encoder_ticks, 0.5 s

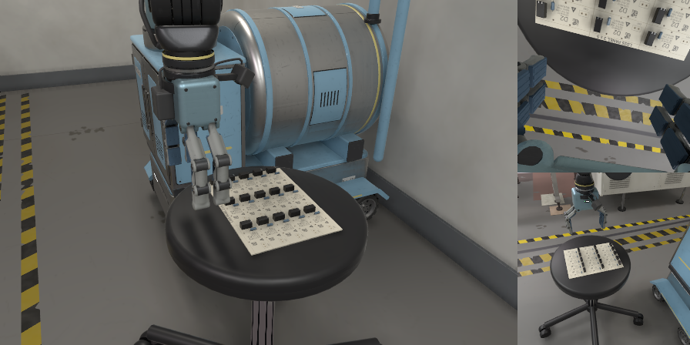R joints -77 43 147 -1 90 76, 414 666 557, 0 0 -100, -1 100 0, 120. Camera 550 1169 857, -37 -79 -48, -91 41 2
1176,2539,3715,2040,3070,2914,120

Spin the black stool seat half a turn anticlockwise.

1184,2572,3733,2036,3068,2906,120
